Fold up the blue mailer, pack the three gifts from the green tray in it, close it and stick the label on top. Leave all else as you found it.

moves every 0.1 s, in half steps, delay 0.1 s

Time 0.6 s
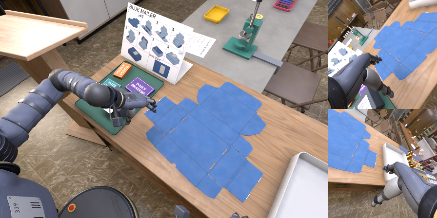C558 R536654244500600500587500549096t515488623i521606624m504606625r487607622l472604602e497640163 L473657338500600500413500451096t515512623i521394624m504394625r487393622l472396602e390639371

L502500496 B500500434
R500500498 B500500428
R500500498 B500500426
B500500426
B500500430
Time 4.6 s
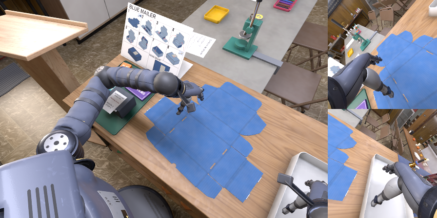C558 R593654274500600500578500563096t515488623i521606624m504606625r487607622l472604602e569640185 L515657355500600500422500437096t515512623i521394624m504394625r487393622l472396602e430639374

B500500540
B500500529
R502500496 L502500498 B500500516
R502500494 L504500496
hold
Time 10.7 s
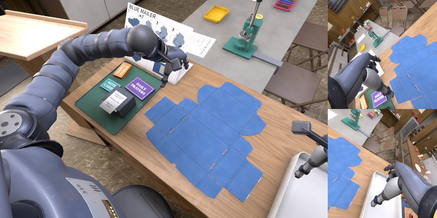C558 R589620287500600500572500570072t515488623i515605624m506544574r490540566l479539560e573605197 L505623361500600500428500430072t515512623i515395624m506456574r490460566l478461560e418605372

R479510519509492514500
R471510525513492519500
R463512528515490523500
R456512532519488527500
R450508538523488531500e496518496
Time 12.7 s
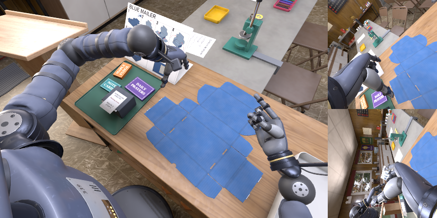C558 R560612320440450562544543578072t515488623i515605624m506544574r490540566l479539560e557644196 L505623361500600500428500430072t515512623i515395624m506456574r490460566l478461560e418605372

R549658486493536608500e419574480
R556670469490542616500
R562650457491540614500
R566600455495536604500e481504477
R568558459500530592500e511486482
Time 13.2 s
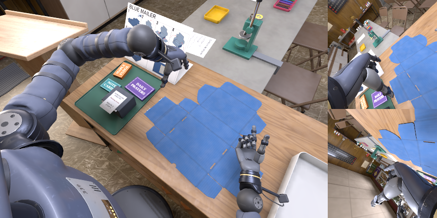C558 R578650315528437573505576564072t515488623i515605624m506544574r490540566l479539560e538660189 L505623361500600500428500430072t515512623i515395624m506456574r490460566l478461560e418605372

R560540465500524584500e525476485
R548534466500522580500e529472485
R534536466500522578500
R520538465498520578500
R504536468496518576500
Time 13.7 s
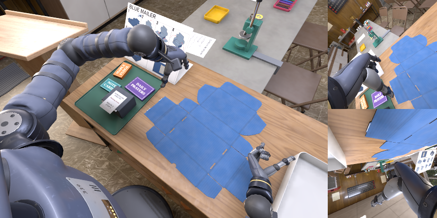C558 R595666304580489559459561567072t515488623i515605624m506544574r490540566l479539560e545653184 L505623361500600500428500430072t515512623i515395624m506456574r490460566l478461560e418605372

R490534467494518576500e523474487
R479532469492516574500e517478489
R469526469493514570500e519474489
R459518468491512568500
R451514468489510566500
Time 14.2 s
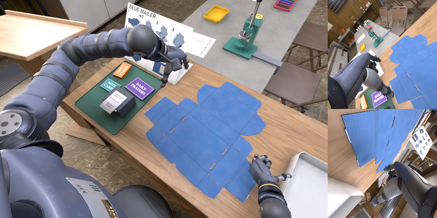C558 R592676296578542546439534571072t515488623i515605624m506544574r490540566l479539560e550647182 L505623361500600500428500430072t515512623i515395624m506456574r490460566l478461560e418605372

R447506469487508561500
R443500471487506557500e515474489
R441492471487504553500e515472489
R443488469486502551500e513474489
R445482469486502547500e510478490
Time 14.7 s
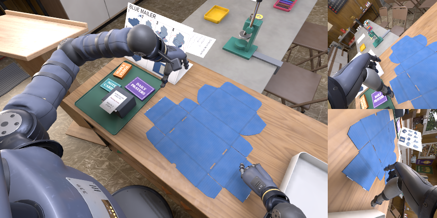C558 R574679286542585533432505574072t515488623i515605624m506544574r490540566l479539560e554639178 L505623361500600500428500430072t515512623i515395624m506456574r490460566l478461560e418605372

R449480472486502543500e508480490
R451478474488500539500e508482492
R455476474488498535500
R459476476488498531500
R465476478491498526500
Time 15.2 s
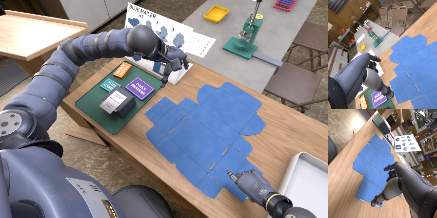C558 R561674278511597522434491574072t515488623i515605624m506544574r490540566l479539560e556635176 L505623361500600500428500430072t515512623i515395624m506456574r490460566l478461560e418605372

R471480483491498522500
R477482485493498520500e506486496
R483486487493498516500
R486490489496498510500
R490494496498500506500
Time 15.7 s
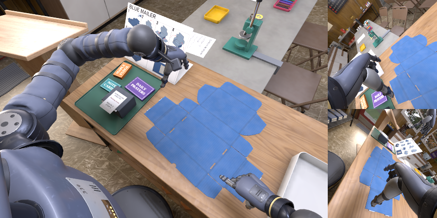C558 R553669273491599514435484574072t515488623i515605624m506544574r490540566l479539560e557632174 L505623361500600500428500430072t515512623i515395624m506456574r490460566l478461560e418605372

R496496498
R498498500500500502500
hold
hold
hold
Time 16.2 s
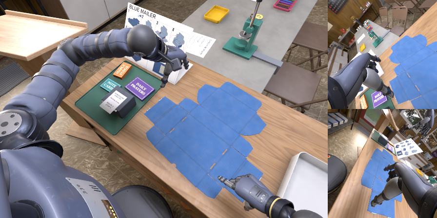C558 R552668272488598513435482574072t515488623i515605624m506544574r490540566l479539560e557632174 L505623361500600500428500430072t515512623i515395624m506456574r490460566l478461560e418605372

hold
R500504502t500501500i500498501 L500502498500502500500
R492528510t500509502i500485502 L506520492500514500500
R481556517t500511501i500483499 L513538485500528500500
R477570521t500514500i500486497 L517548483500534500500
R477570521t500512496i500490488 L517550481500534500500
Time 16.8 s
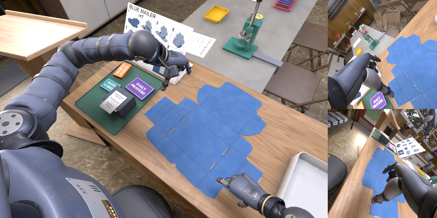C558 R549676275488598513435482574055t515497625i515590625m506544574r490540566l479539560e556635176 L507628359500600500420500441072t515512623i515395624m506456574r490460566l478461560e417608372

R477570521t500511490i501489484 L515550481500534500500
R479566521t500512483i501490486 L515548481500536498500
R487542513t500509486i500497493 L517548481500538498500
Ri500498498 L517548481500538500500
Rt500504497 L515546483500538500500
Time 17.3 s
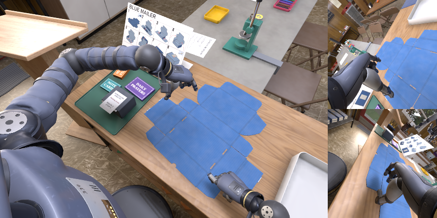C558 R545691279488598513435482574030t516515608i516577608m506544574r490540566l479539560e552644181 L512641354500600500405500470072t515512623i515395624m506456574r490460566l478461560e414614371

Rt500501501i500497500 L515542483498536500500
Rt501505499i501494498m500500498r500500498l500501498 L513536485498532500500
Rt500502499i500498500m500499500r500500499l501500500 L511532486500532498500
Ri500501500m500500501 L511532488500532498500
Rt500499500m500500501r500500501l500500501 L511532486500532500500
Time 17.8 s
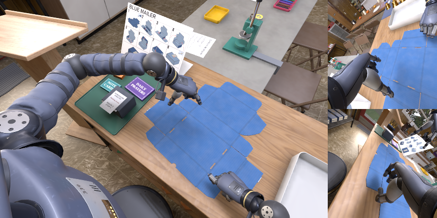C558 R545691279489598513435482574023t516520606i517572607m506543573r490540565l479539559e552644181 L515652350500600500400500502072t515512623i515395624m506456574r490460566l478461560e415619370

L513532487500532500500
L511534486500532500500
L511532488500532500500
L511530488500532500500
L511530488500530500500e518504497
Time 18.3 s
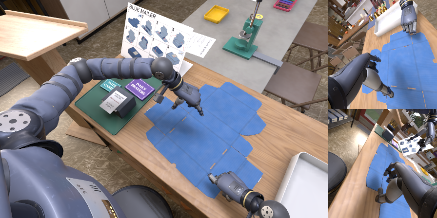C558 R545691279489598513435482574026t516519607i516575607m506544574r490540566l478539560e552644180 L518660347500600500405500531072t515512623i515395624m506456574r490460566l478461560e418623368

L509532488500528500500e518508495
L509530488500526498500e518512493
L509534488500524500500
R498500500 L515552485500526500500
L519572481500526500500
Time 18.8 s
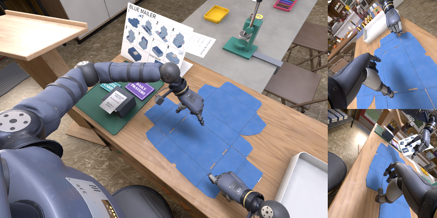C558 R545691279489598513435482574026t516519607i516575607m506544574r490540566l478539560e552643180 L522671343500600500417500556072t515512623i515395624m506456574r490460566l478461560e425627366

L519580481500518500500
L515576483
L511552488
L504526494
L502508498
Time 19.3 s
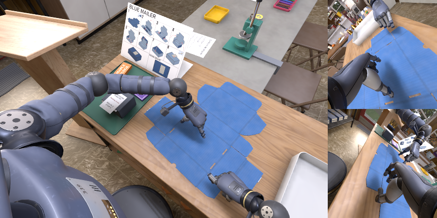C558 R545691279488598513435482574026t516519607i516575607m506544574r490540566l478539560e552643180 L525687339500600500422500563072t515512623i515395624m506456574r490460566l478461560e430634361

hold
hold
hold
hold
L498498502
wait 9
R500526498 L502534498
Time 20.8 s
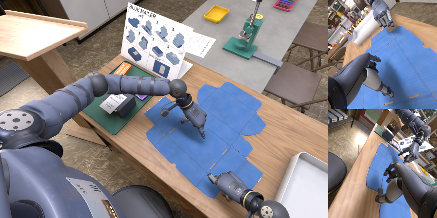C558 R545691279488598513435482574026t516519607i516575607m506544574r490540566l478539560e552643180 L525687339500600500422500562072t515512623i515395624m506456574r490460566l478461560e430635361

R500548496 L502566496
R500540498 L500562496
L502534500
R500500500 L500522500
L498530500
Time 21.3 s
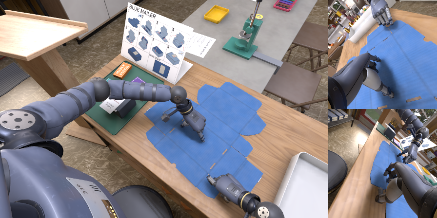C558 R545697279488598513435482574026t516519607i516575607m506544574r490540566l478539560e550646181 L526697339500600500422500562073t516514623i516395624m506456574r490460566l478461560e431639358

L498530502
Lt500497501
Lt500496501
Lt499495501i500498499
Lt499495502
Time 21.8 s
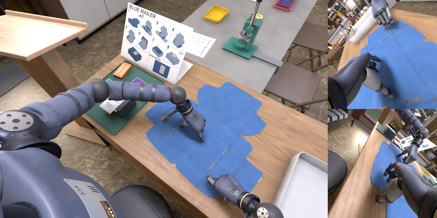C558 R544697278489598513435482574026t516519607i516575607m506544574r490540566l478539560e550646181 L526697339502600500422501562074t516515622i515395624m506456574r490460566l478461560e431639358

Lt499494502
R506502504 Lt499493502
R508502506 Lt499493502
hold
Lt499492502i500501500
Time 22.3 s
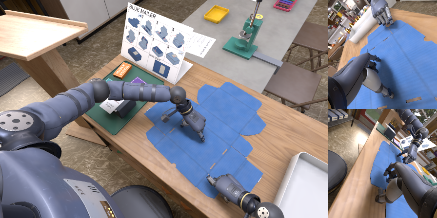C558 R545697279489598513435482574026t516519607i516575607m506544574r490540566l478539560e550646181 L526697339501600500422501562074t516515622i516394623m506456574r490460566l478461560e431639358

Li499502501
Lt498491502i499504501
Lt498491503i499506502
Lt498490503i499507502
L498530502i500508502
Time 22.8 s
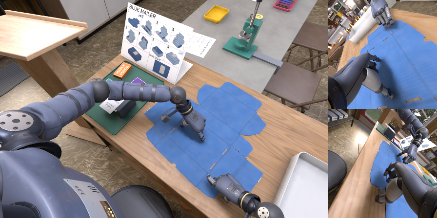C558 R545697279489598513435482574026t516519607i516575607m506544574r490540566l478539560e550646181 L526697339501600500422501562074t515515622i515395624m506456574r490460566l478461560e431639358

Lt499489503i500508502
Li500509502
Li500510503
R504504502 Li500511503
R504510504 L496524504i500512503
R502518504 L496518504i500512503
R500518504 Lt499490502i501513503e500496502
R500512504
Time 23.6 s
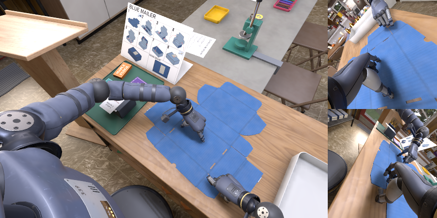C558 R545700279489598513435482574026t516519607i516575607m506544574r490540566l478539560e550647182 L526697339501600500422501562073t515514622i515396624m506456574r490460566l478461560e431639359

R498506506 L496518504t498491502
R494506510 Lt498493502
R491506512 Lt498494501
R491506512
R494504508 L496518504t499494501
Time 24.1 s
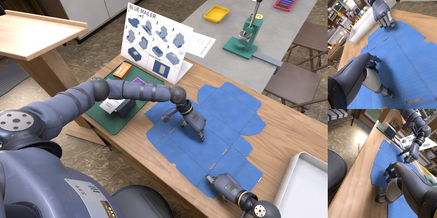C558 R544700280489599513435483574026t516519606i516575607m506544574r490540566l478539560e550648183 L526697339501600500422501562071t514513622i515398625m506456574r490460566l478461560e431638359

hold
R498500504502500504500
R498498504506500506500
R500494502512500511500
R500488502517500515500t501502499 Li500511502
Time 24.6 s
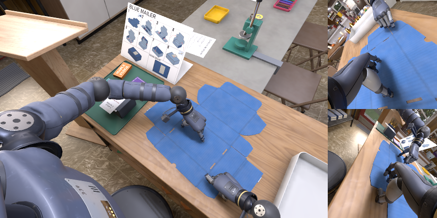C558 R543699281487598516436479574027t516517607i516575607m506544574r490540566l478539560e549648182 L526697339501600500422501562070t515512623i516398625m506456574r490460566l478461560e431638359

R500484502521500519500
R500480502525500521500 Lt500496500
R498476502527500523500
R496472504529498525500t500502499 Lt500496501
R494468508529498525500 Li500510502
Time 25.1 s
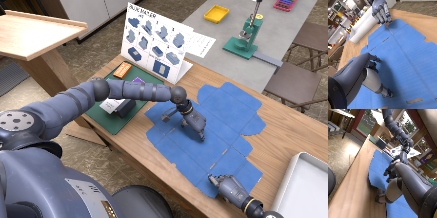C558 R543694281472590533441456568026t517518607i516575607m506544574r490540566l478539560e545650179 L526696339501600500422501562069t514511622i515399625m506456574r490460566l478461560e431638359

R491466512529500525500 Lt501496501
R487468513529500525500
R487470515527500523500e480522509 Li500509502
R485472519521500519500t500499500 Lt502496501
R481476521515500515500
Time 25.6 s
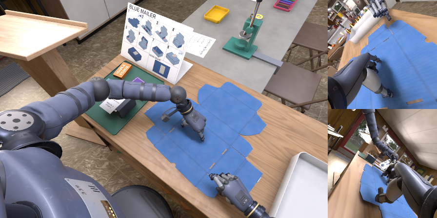C558 R539684284452568555455427551025t517520606i516575607m506544574r490540566l478539560e539657181 L526696339501600500422501562068t514511622i515399625m506456574r490460566l478461560e431638359

R479486525506500506500
R479496527496500498500
R474502533486500489500 Lt503497501
R468506539481500483500
R464510542477500481500
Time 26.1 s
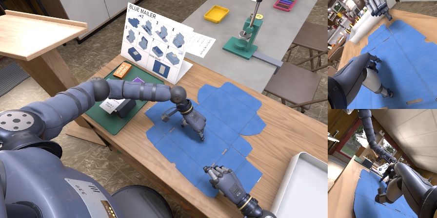C558 R533681291453570554454428552026t517519606i516575607m506544574r490540566l478539560e539658184 L526696339501600500422501563068t514511623i515399625m506456574r490460566l478461560e431638359

R462514542475500479500 Lt503496501
R464520540473500477500 Lt503497501
R466528538473500477500
R468536535473500479500
R473540531475502479500e522494543
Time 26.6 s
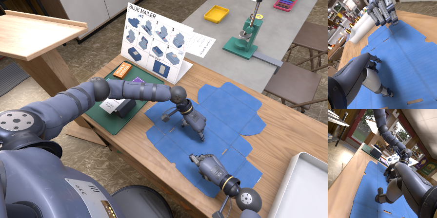C558 R523688301469588535442453566026t517519606i516575607m506544574r490540566l478539560e546655193 L526696339502600500422501563068t515511623i515400625m506456574r490460566l478461560e431638359

R481540525477502481500
R487536517481500483500 Lt504497501
R494528510488500489500
R498518506494500496500
R500510502
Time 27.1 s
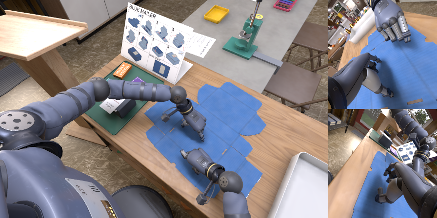C558 R519697304483596520437473573026t517519606i516575607m506544574r490540566l478539560e548655201 L526696339502600500422502563068t515511623i516400625m506456574r490460566l478461560e431638359

L494520502
hold
R502500502
hold
hold
R500500502
hold
hold
R500502502
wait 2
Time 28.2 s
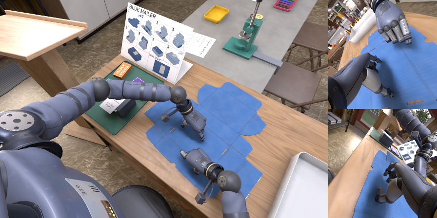C558 R519697305483596520437474573026t517519606i516575607m506544574r490540566l478539560e548656201 L526696339502600500422502563068t515512623i515400625m506456574r490460566l478461560e431638359

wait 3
Li499509502
hold
R510484490
R525458477498500498500
R542454462
R553472448496500498500
R559490439494500498500
